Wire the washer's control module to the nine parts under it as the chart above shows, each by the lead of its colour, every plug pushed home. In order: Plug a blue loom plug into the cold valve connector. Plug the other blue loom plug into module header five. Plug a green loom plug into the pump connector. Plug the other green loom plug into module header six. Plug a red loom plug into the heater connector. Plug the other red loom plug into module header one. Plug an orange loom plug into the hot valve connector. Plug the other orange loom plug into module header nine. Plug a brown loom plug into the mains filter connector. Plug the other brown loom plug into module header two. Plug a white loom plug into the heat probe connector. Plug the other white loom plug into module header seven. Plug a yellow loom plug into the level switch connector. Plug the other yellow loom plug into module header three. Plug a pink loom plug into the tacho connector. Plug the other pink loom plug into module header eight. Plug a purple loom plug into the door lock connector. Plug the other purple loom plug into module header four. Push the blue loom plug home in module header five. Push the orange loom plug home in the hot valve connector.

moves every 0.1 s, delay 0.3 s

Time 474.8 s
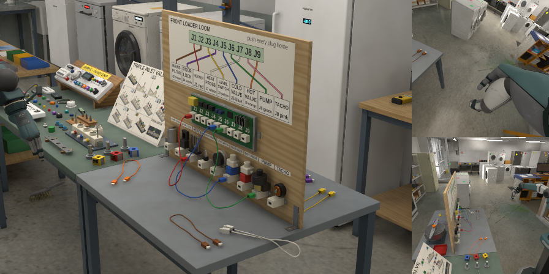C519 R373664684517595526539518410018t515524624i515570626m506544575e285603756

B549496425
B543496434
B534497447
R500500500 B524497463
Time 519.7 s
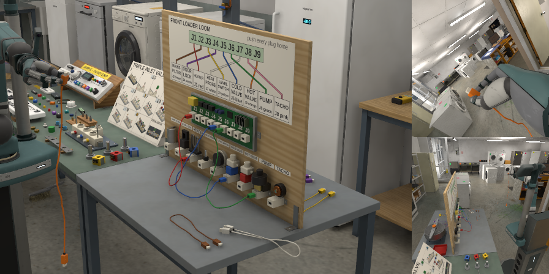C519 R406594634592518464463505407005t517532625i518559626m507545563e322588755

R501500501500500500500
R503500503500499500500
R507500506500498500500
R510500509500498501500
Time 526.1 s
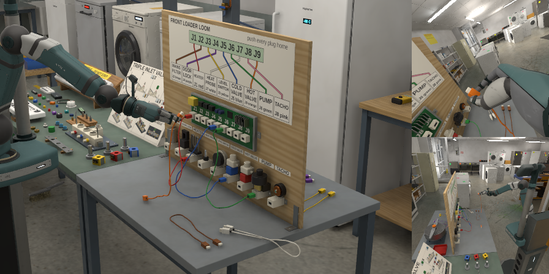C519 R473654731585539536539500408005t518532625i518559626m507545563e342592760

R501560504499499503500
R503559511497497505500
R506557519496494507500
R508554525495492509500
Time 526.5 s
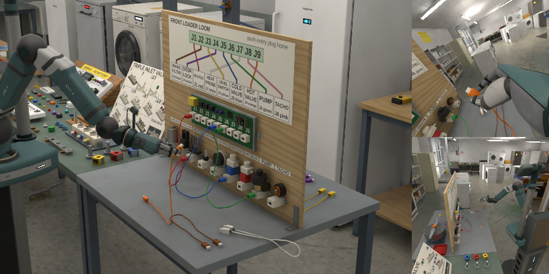C519 R473681727585540534537501407005t518532625i518559626m507545563e355598755

R510552528494491510500
R510552530494491510500
R510551529494491510500
R510548529494491509500
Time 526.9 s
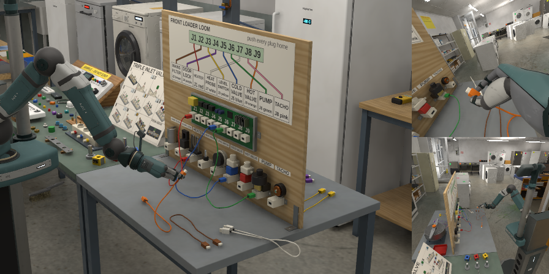C519 R475706736576552538545500411005t518532625i518559626m507545563e369609753

R508539524495492507500
R506529517497494505500
R503515509499497503500
hold
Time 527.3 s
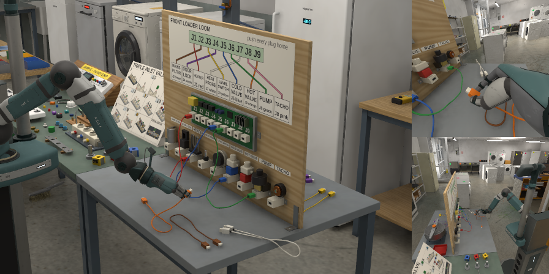C519 R480728748563565543557499418005t518532625i518559626m507545563e381621756

hold
R499499500500500500500
R500500500
hold
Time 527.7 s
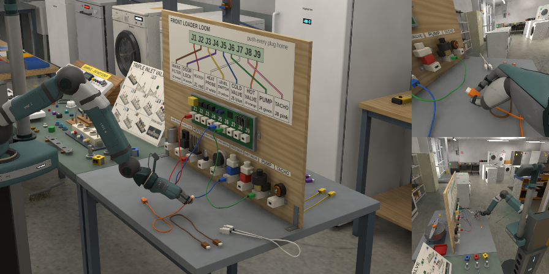C519 R481734752558568544560500420005t518532625i518559626m507545563e385626757

R501504501t502513496i501485494
R504513503500499500500t501510497i500488496
R507521505501500498500t500508498i499491497
R508522506504502495500t499507498i500493497
R505519506507503491500i501494498
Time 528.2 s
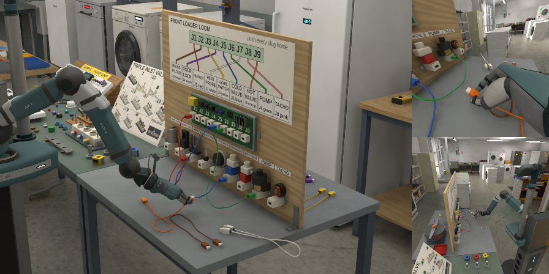C519 R481734752558568544560500420005t518532625i518559626m507545563e385626757

R503512505510505486500t499506498i501495498m500500501
R501507502511505485500m500499502
R500504500510505486500t499505499i500495499
R499503500507503489500t500505499i500496499m500499502
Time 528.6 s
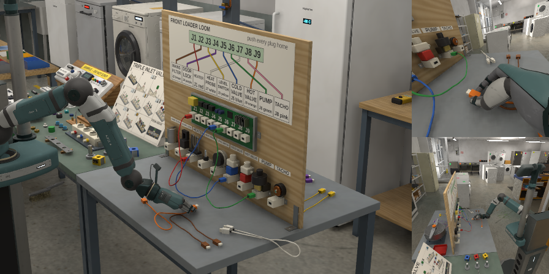C519 R484743755566559547558500418006t517531625i516559625m507545563e390636758

R499501500m500500502
R500500499501501498500
Rt500504499m500500502
R500500500500500500500
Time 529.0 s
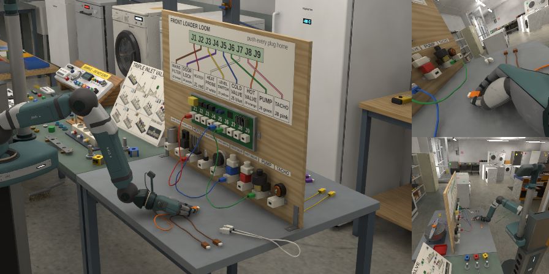C519 R485744755578540548553500415006t516531625i516560625m507544565e394644758

hold
hold
R495496497500501500500t500506498i501494498m499500501
R490491493t500512497i502489497
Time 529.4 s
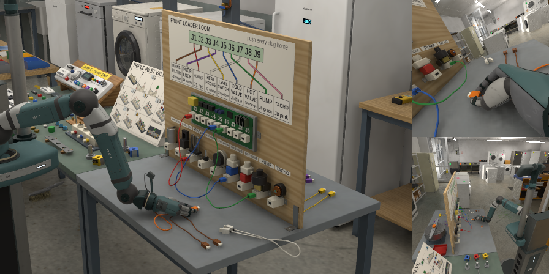C519 R485744755578539548553500415006t516531625i516560625m507544567e394645758

R488480488500502500500t501518494i503483494m500500499
R492473486501503500500t501519494i503482493m500500497
R516474494502501500500
R544479505502499501500m500500497
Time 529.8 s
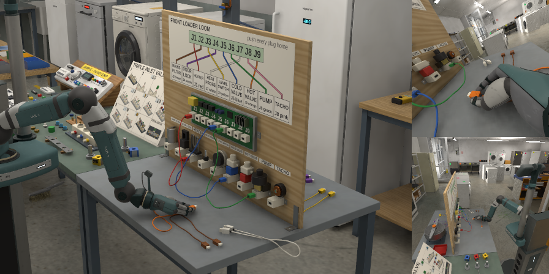C519 R482741753579539547552500414005t516531624i516560625m506544568e393643757

R558483512502497501500m500501498
R558485514501497501500
R553490518501497500500
R546495520501497500500
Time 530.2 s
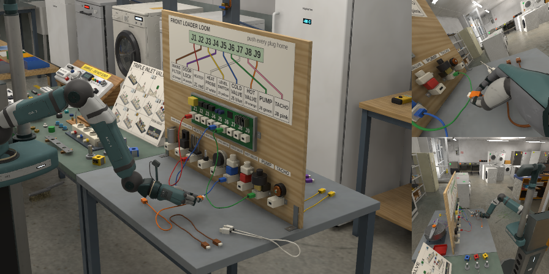C519 R490732751579538547551502414005t515532624i516559625m506544565e391637757

R533500517500497500500
R519502511500498500500
R508501505
R503500501
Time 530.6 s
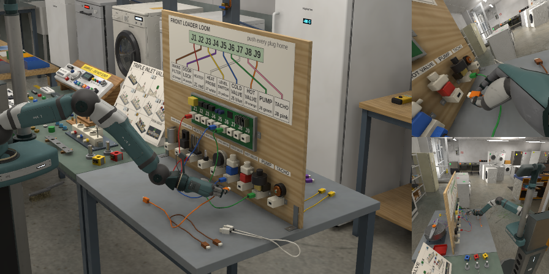C519 R513728759577538552555504416005t515532624i516559625m506545563e395646761

hold
hold
R503500501499500502500
R507499503499499504500
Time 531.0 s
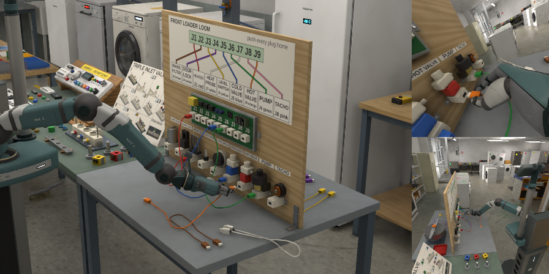C519 R518728762576538553556504417005t515532624i516559625m506545563e396650762

R507499504499499504500
R506499504
R506499503
R505500503501500499500
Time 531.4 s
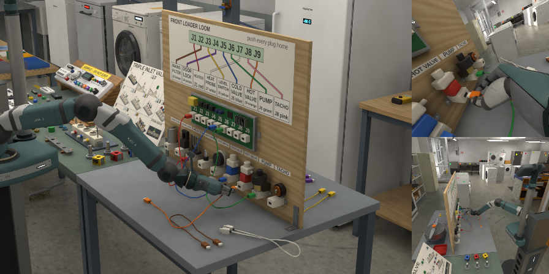C519 R520728762574541553557505418005t515532624i516559625m506545563e396651762

R503500503504501493500
R502499503508502488500
R502501503510503485500
R502501503510502485500
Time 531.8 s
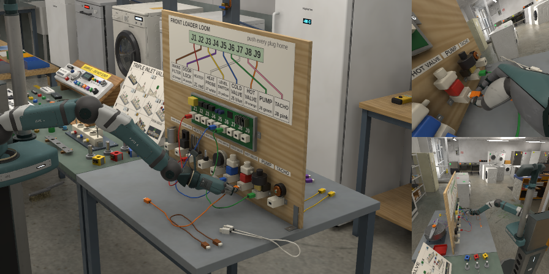C519 R522728764573542554557506418005t515532624i516559625m506545563e397653763

R501502502507501491500
hold
R501499501
R501499501500500499500
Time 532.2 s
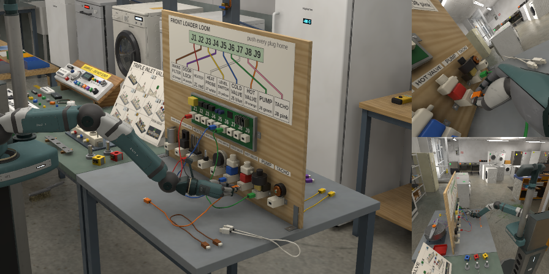C519 R523728765581518555555505417005t513532624i516559625m506545563e398660763

hold
hold
hold
hold
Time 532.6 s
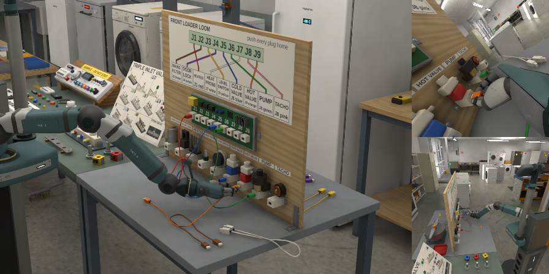C519 R523727765582516555555506417005t513532624i516559625m506545563e398661763

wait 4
Rt505526490i505475489
Rt505529488i505473487
hold
Rt505529488i505472487
R502499502
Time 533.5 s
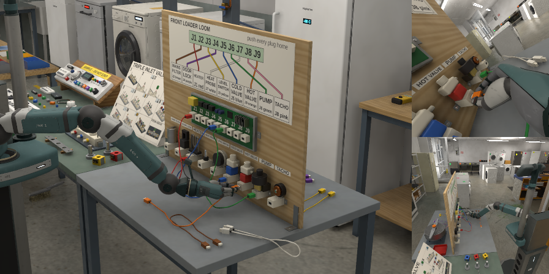C519 R523727765582516555555506417005t513532624i516559625m506545563e398661763

R503499503
R504499504
R504499504
hold
